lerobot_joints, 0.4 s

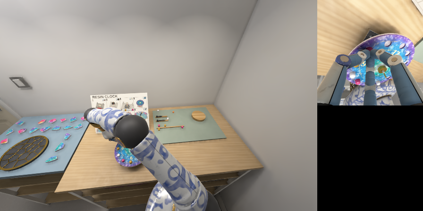R joints -51 44 -3 73 -10 76 141, 430 353 96, 1 -30 -96, 2 -96 30, 0, tips 0 -8 147, 7 3 148, -5 3 147. Torso joints 529. Base. Camera 23 142 704, 77 -8 -64, -10 -99 0
{"j1.pos": -51.1, "j2.pos": 43.6, "j3.pos": -3.0, "j4.pos": 73.2, "j5.pos": -10.1, "j6.pos": 76.0, "j7.pos": 140.8, "grip.pos": 0, "thumb_x.pos": 0.0, "thumb_y.pos": -7.7, "thumb_z.pos": 147.1, "index_x.pos": 6.8, "index_y.pos": 3.3, "index_z.pos": 147.6, "middle_x.pos": -5.3, "middle_y.pos": 3.2, "middle_z.pos": 147.1, "t1.pos": 529.3, "forward.pos": 0.0, "left.pos": 0.0, "turn_left.pos": 0.0}

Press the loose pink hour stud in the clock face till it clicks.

{"j1.pos": -51.1, "j2.pos": 42.0, "j3.pos": -3.3, "j4.pos": 78.3, "j5.pos": -10.4, "j6.pos": 69.7, "j7.pos": 141.7, "grip.pos": 0, "thumb_x.pos": 0.0, "thumb_y.pos": -0.8, "thumb_z.pos": 143.1, "index_x.pos": -2.2, "index_y.pos": -1.9, "index_z.pos": 141.5, "middle_x.pos": 3.5, "middle_y.pos": -1.9, "middle_z.pos": 141.9, "t1.pos": 528.2, "forward.pos": 0.0, "left.pos": 0.0, "turn_left.pos": 0.0}
